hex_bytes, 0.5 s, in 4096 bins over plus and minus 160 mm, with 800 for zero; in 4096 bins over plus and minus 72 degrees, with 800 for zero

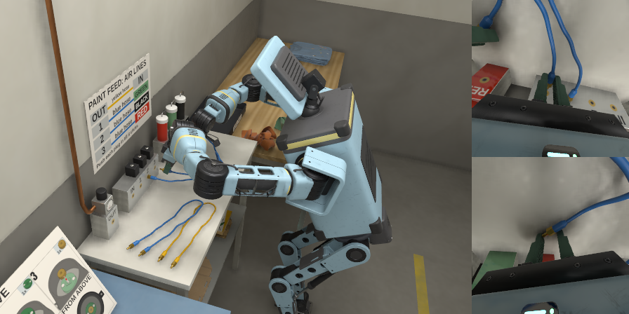R -121 1044 1439, -31 95 -5, 17 0 -99, 27. L -183 994 1309, -28 95 12, -28 4 -96, 12. Base. Camera 1059, 5 57 82, 100 -8 0

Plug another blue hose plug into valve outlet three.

7F47FF7DB800800800C297D17FA816800800800FEF800800800
